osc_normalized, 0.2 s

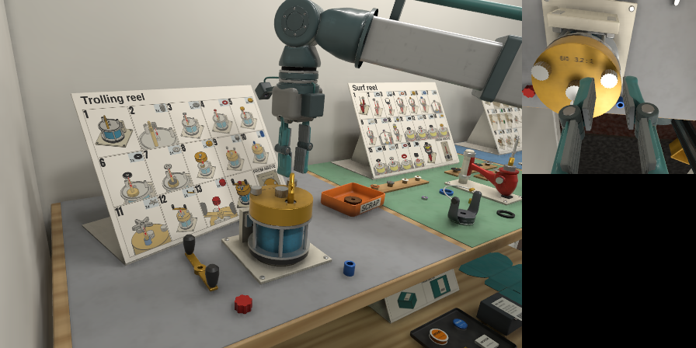R 501 -581 156, 0 1 -100, -99 -15 0, 27. Base. Camera 846 -104 336, -48 -82 -32, -87 50 3

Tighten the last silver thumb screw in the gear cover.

[0.001, -0.002, -0.065, 0.000, 0.003, 0.170, 0.45, 0.000, 0.000, 0.000]
